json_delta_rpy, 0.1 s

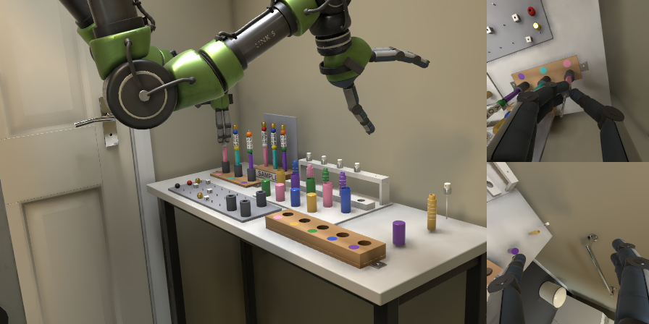R 578 -348 300, 78 -24 -58, 47 -39 79, 126, tips 0 -75 146, 12 74 147, -12 74 147. L 654 367 122, -3 -8 -100, 37 92 -8, 3, tips 0 11 145, 12 -7 147, -12 -11 147. Base. Camera -174 -952 416, 55 80 -24, 81 -58 -7

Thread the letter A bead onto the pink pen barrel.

{"left": {"grip": 0.01, "thumb": {"thumb_x": 0.0, "thumb_y": 2.0, "thumb_z": 0.5}, "index": {"index_x": 0.0, "index_y": -1.1, "index_z": 0.2}, "middle": {"middle_x": 0.0, "middle_y": -3.5, "middle_z": 1.0}}}
